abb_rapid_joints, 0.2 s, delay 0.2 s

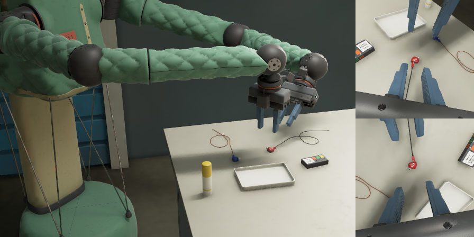R joints 94 14 -94 60 -85 89 131, 993 -9 97, 0 0 -100, 100 7 0, 38. L joints 72 29 -64 65 117 -70 115, 997 85 77, 0 -82 -57, -100 0 -1, 25. Torso joints 584. Camera 1752 -1292 881, -58 67 -45, 77 64 -4
T_ROB_R: MoveAbsJ [94.1,14.3,-94.0,59.8,-85.5,89.0,131.4], vmax, fine, tool0;
T_ROB_R: g_MoveTo 38.3;
T_ROB_L: MoveAbsJ [72.3,29.3,-64.1,65.2,116.5,-70.2,115.0], vmax, fine, tool0;
T_ROB_L: g_MoveTo 24.8;
Set_torso [584.3];

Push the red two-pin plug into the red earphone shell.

Stop;
